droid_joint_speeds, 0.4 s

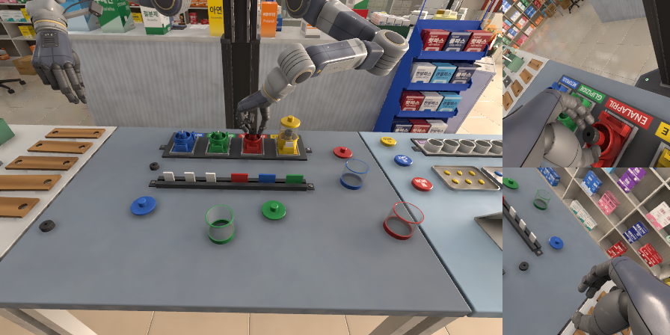R joints 99 97 -90 107 105 -51 -14, 415 -387 203, 0 0 -100, 94 33 0, 27, tips 15 26 125, 24 68 126, 6 67 125, -10 40 66, -21 39 60. L joints 40 69 -93 98 102 -73 -66, 357 50 78, 0 0 -100, 48 88 0, 30, tips 15 -24 124, 24 -70 125, 6 -69 125, -10 -41 61, -22 -40 55. Torso joints 567. Base. Camera 982 36 445, -77 1 -64, 0 100 2

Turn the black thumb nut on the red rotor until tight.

[0.00, 0.00, 0.00, 0.00, 0.00, 0.00, 0.00, 0.72, 0.000, 0.000, 0.000, 0.000, 0.000, 0.000, 0.000, 0.000, 0.000, 0.000, 0.000, 0.000, 0.000, 0.000, 0.000, 0.53, -0.24, -0.25, 0.78, -1.42, 0.56, 2.30, 0.69, 0.000, 0.000, 0.000, 0.000, 0.000, 0.000, 0.000, 0.000, 0.000, 0.001, 0.004, 0.009, 0.001, -0.002, 0.004, -0.002, 0.000, 0.000, 0.000]
